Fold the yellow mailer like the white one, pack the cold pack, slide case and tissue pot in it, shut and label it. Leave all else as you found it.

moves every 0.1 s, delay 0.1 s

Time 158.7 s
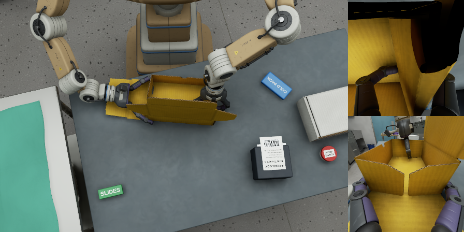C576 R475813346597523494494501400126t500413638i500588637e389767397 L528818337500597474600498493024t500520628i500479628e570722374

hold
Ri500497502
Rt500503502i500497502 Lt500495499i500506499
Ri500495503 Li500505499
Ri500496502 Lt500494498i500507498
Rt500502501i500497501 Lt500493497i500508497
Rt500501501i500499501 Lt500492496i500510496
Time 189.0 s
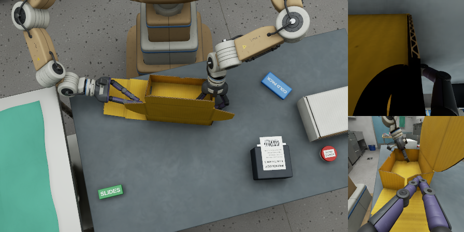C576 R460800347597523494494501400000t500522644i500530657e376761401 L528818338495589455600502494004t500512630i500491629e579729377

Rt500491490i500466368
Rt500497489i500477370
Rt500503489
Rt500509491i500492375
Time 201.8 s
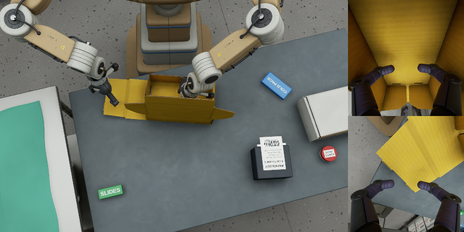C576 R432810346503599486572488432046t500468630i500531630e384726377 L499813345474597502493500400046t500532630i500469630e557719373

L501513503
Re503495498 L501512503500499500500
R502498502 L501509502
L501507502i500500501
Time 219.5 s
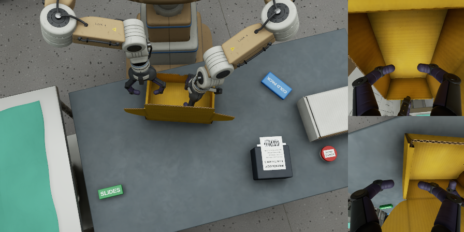C576 R469796347513594467599487502047t500468630i500532630e408711369 L507802346470595501495500400045t500531631i500469633e571710374

R484479511493470483500 L533480500t500502500i500498499
R483482511490467482500 L533487499i500494499
R484484509490468482500 L530495500
R486486506491473485500 L525500500i500496500
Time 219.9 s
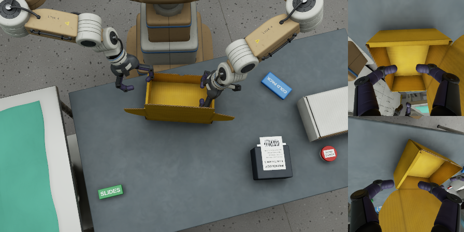C576 R464787352548583472583467546047t500468630i500532630e374717383 L521794345469595501495499400043t500531630i500471631e583706378

R490489504493481489500 L518502500
R496494502496490494500 L511502500
hold
hold
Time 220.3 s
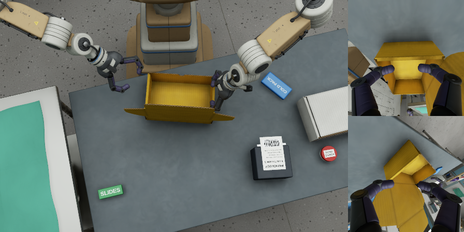C576 R460783354564574479565462566047t500468630i500532630e366720390 L527795345469595502494500400047t500532630i500469631e586706379

hold
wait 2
R500500502 L500499502
hold
R500500501 L500499501
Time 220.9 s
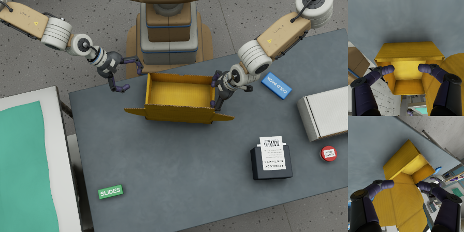C576 R460784354565573479565462566047t500468630i500532630e366720390 L527795345469595502494500400047t500532630i500469631e586706379

L500499501
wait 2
L500502501501500500500
L501507499502500500500
L501509499502500500500
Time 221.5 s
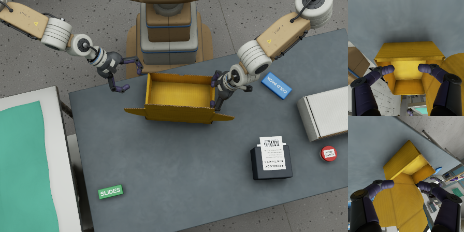C576 R460784354565573479565462566047t500468630i500532630e366720390 L527796345469595502494500400047t500532630i500469631e586707379

L500508500
L500507501
L500508502
L500508503
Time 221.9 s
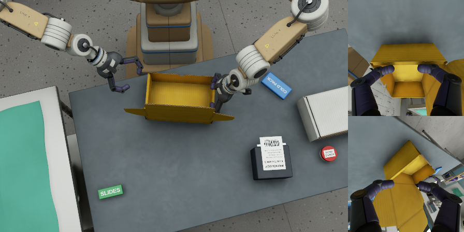C576 R460784354565573479565462566047t500468630i500532630e366720390 L527799344469595503494502400046t500531628i500468630e584709378

Lt500502503
L501507503t500502504
L501506503502500500500
Lt500503505i500500501
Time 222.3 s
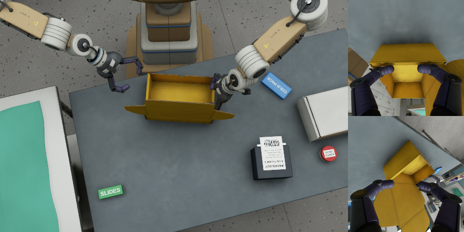C576 R460784354565573479565462566047t500468630i500532630e366720390 L526799344469595503495501400045t500531627i500468630e584709378

hold
Lt500504506
hold
L501504504t500505506i500501501
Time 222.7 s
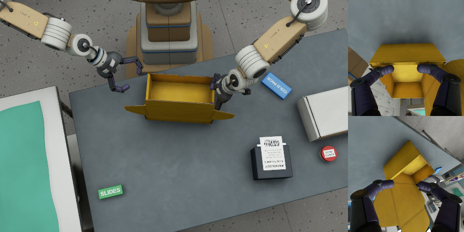C576 R460784354565573479565462566047t500468630i500532630e366720390 L526799344469595502495501400045t500530628i500468631e584709378

L502500504
L502494504t500506506i500501500
L503488505i500500499
L504484506t500502501
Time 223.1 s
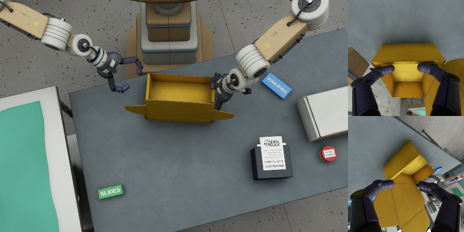C576 R460784353565573479565462566047t500468630i500532630e366720390 L527798344469595503495502400047t500533632i500469631e584708378

L504483507t500498497
L502487505t500497496
hold
Lt500499498
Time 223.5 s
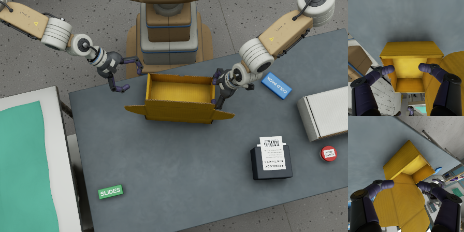C576 R460784354565573479565462566047t500468630i500532630e366720390 L528792346469595504495502400047t500533631i500469630e587705380

hold
L501499502
R504502500498494505500
R509506496494485512500
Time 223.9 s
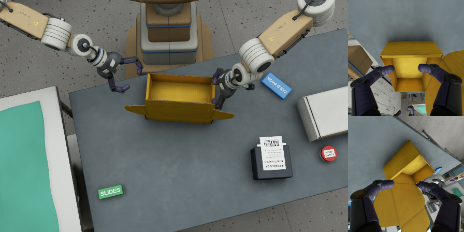C576 R460784353565573479565462566047t500468630i500532630e366720390 L528792346469595504495503400047t500532630i500469630e587705380

R514510493491476518500
R517514492489471521500e549481465 Le497501499
R518514492490468521500
R518514491492466521500
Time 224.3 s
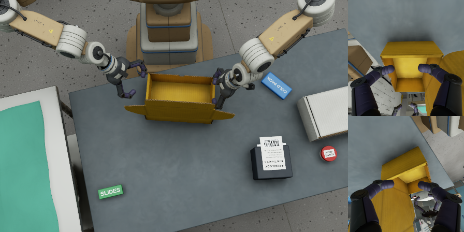C576 R465789351552585488547484587047t500468630i500532630e380715379 L528792346469595504495503400047t500532630i500469630e587705380

R514513493495473517500
R510512496496480512500
R505511499498489506500
R502510501
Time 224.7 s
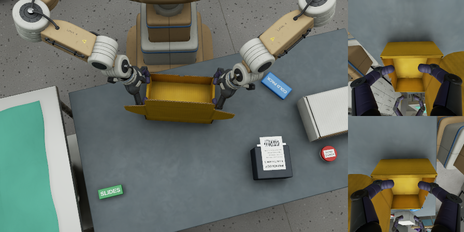C576 R471796348532595498509499600047t500468630i500532630e401710370 L528792346469595504495503400047t500532630i500469630e587705380

R500509501
R500507501
R500508501i500499501
R500510501i500499502
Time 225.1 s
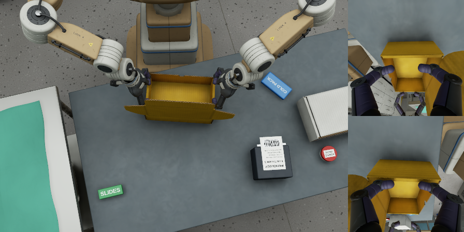C576 R472799347531595498505500600048t500468629i500532629e404711370 L528792346469595504495503400047t500532630i500469630e587705380

R500510501
Rt500500503i500498504
hold
R499509502t500499504i500497505
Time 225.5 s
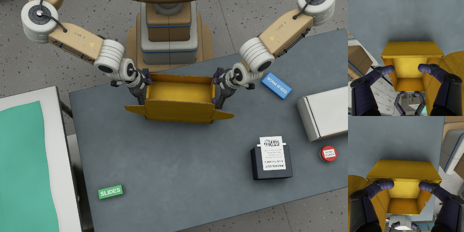C576 R472799347531595498505500600048t500468628i500533628e405712370 L528792347469595504495503400047t500532630i500469630e587705380

Rt500499504i500497505
Rt500499504i500497505
Rt500499504i500497505
R500507502t500499504i500497505
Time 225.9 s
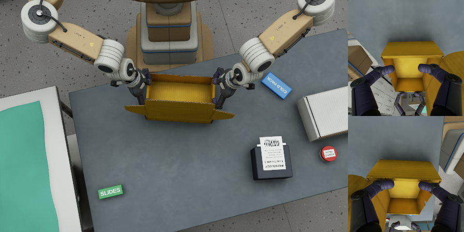C576 R472799347531595498505500600048t500468629i500533629e404712370 L528792347469595504495503400047t500532630i500469630e586705380

R500504502t500499504i500497505
R499498503t500499504i500497505
R499491504
R498486506t500500501i500499501
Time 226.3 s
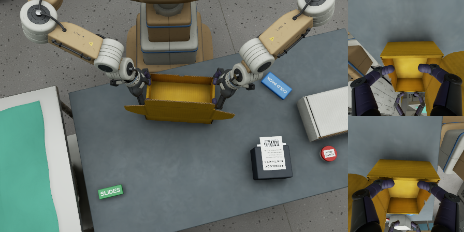C576 R471798348530595499506500600046t500468632i500531633e404711370 L528792346469595505495503400047t500532630i500469630e587705380

R498483507t500503497i500496496
R498488506t500507496i500491494
Rt500499498i500504500
R499498501i500505500
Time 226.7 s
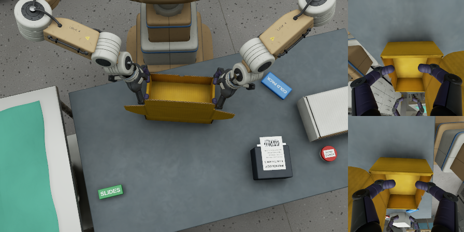C576 R471793349531595498506500600036t500472630i500525630e402708370 L528792346469595504495503400047t500532630i500469630e587705380

Rt500496500
hold
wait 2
R499498501
hold
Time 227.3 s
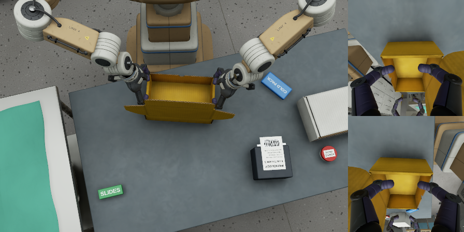C576 R471793349531595498506500600047t500468630i500531631e402708370 L528792346469595504495503400047t500532630i500469630e587705380

hold
R493497503499502500500 L508499504498503498500
R485495504500505500500 L519500507497506496500
R475493505500508501500e479494507 L530501511495509493500e512490508
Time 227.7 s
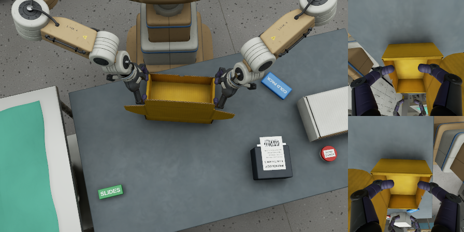C576 R469792350531595497508500600047t500468630i500531631e400708371 L531792347471595504492501400047t500532630i500469630e588704380

R468492505501511501500e474493510 L538501514494512491500e516487511
R464491506501512501500 L543501516494514490500
R463490506501513501500 L545502516494515489500
R463491506501513501500 L546503516494516489500
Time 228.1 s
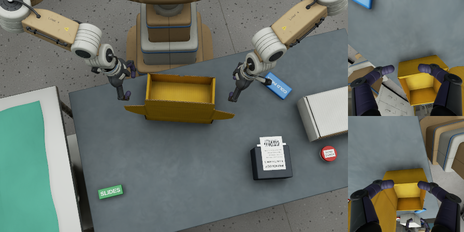C576 R455789351529596493524500597047t500468630i500531631e389705375 L548794353483599499474495404047t500532630i500469630e595700385

R464491505501512500500 L544502515495515489500
R463491505500512500500 L545502515496515489500e519502514
R463491506500512501500 L544502515496515489500
R464491506501512501500 L544503515497514489500e519506516
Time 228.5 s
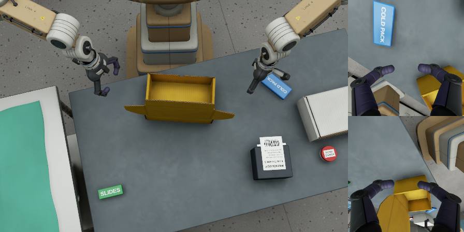C576 R439786353527596488542499591047t500468630i500531631e375704383 L568795359498600494451494413047t500532630i500469630e604698392

R467491505501511500500 L542502515497513489500e518509516
R474493505501509500500 L533501512498511491500
R481494504500507500500 L524501509499508493500
R490497502 L512500505499504496500
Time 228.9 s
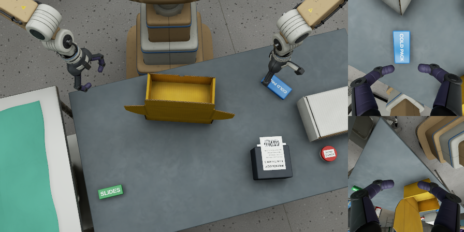C576 R426782355525596485555498583047t500468630i500531631e365704393 L584796364510599489436498423047t500532630i500469630e613701400

hold
hold
R500499501
hold
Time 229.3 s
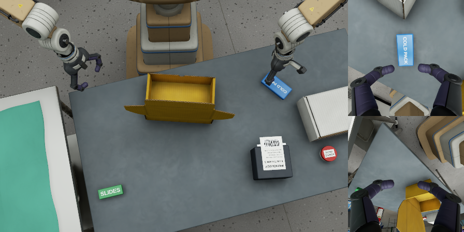C576 R424782355525596485557499582047t500468630i500531631e363704394 L586796364512599489434500425047t500532630i500469630e614701401

L500499501t500504506i500495506
Lt500513513i500482514
Lt500528516i500467516
Lt500534511i500464510
hold
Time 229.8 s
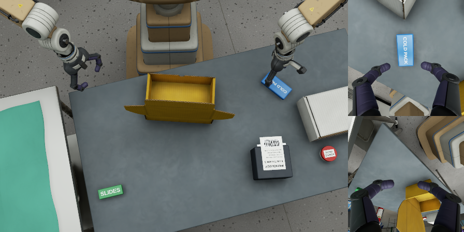C576 R424782355525596485557499582047t500468630i500531631e363704394 L586796364512599489434500425077t500546642i500451643e614701401

Lt500515500i500488500
Lt500507499
hold
hold
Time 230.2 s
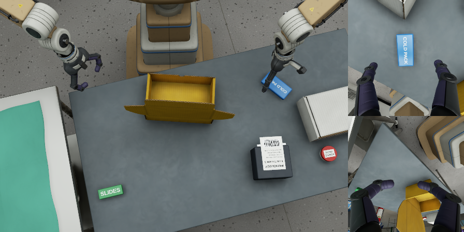C576 R424782355525596485557499582047t500468630i500531631e363704394 L586796364512599489434500425126t500574646i500426647e614701401

Rt500496505i500505505
Rt500483514i500518514
Rt500468516i500533516
Rt500468511i500536510
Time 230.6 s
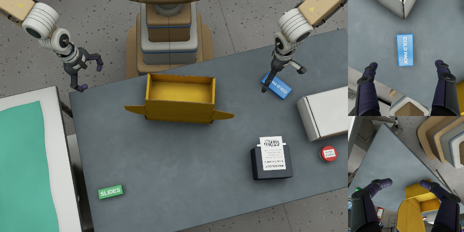C576 R424782355525596485557499582068t500458640i500542640e363704394 L586796364512599489434500425126t500575646i500426647e614701401

Rt500475503
Rt500487499
Ri500504500
Ri500501500
Rt500504500i500493500 Lt500494500i500506500
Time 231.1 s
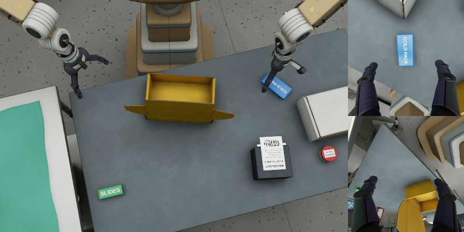C576 R424782355525596485557499582126t500426646i500574646e363704394 L586796364512599489434500425126t500575646i500426647e614701401

Rt500514500i500488500 L500503501t500488500i500512500
Ri500488500 L500507501t500489500
Rt500510500i500489500 L500506501t500490499i500510499
Rt500506500i500489500 L500503501t500493499i500510499
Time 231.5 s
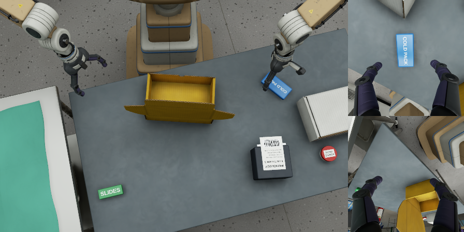C576 R424782355525596485557499582106t500439646i500562647e363704394 L586799364512599489434500425109t500563646i500437647e614702401

Rt500504500i500489500 L499502501t500494500i500511500
Rt500504500i500489500 Lt500495500i500510500
Rt500506500i500496500 L500500501t500494500i500505500
Rt500507500i500496500 Lt500493500i500504500
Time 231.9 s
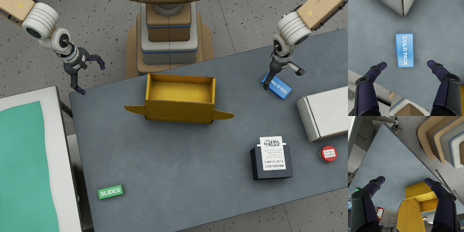C576 R424782355525596485557499582088t500445646i500549647e363704394 L586800364512599489434500425090t500556646i500449647e613703400

Rt500508500i500497500 Lt500501500i500506500
Rt500501501i500491500 L500499501t500493501i500518499
Rt500501500i500498500 Lt500498500i500499500
Rt500501500 L500500501t500497500i500496500
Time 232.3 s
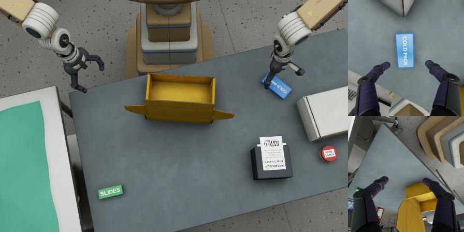C576 R424782355525596485557499582077t500451647i500544647e363704394 L586800364512599489434500425074t500550647i500460646e613703400

Rt500503499
Rt500505500i500490499 Li500496500
Rt500502500i500501500
hold
